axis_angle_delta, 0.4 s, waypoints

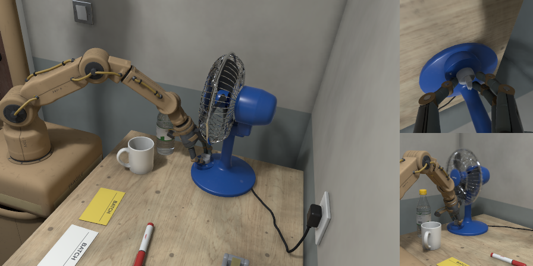R 522 217 57, 49 24 -84, 12 93 34, 25, tips 0 -21 122, 10 22 123, -10 15 123. Camera 680 -594 651, -19 83 -52, 96 27 9

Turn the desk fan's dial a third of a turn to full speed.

position: 0.0 0.0 0.2; rotation: 0.42 0.30 -0.86 17.1; gripper: 0.7; thumb: 0.0 1.1 -0.3; index: 0.0 -0.7 -0.1; middle: 0.0 -0.7 -0.2
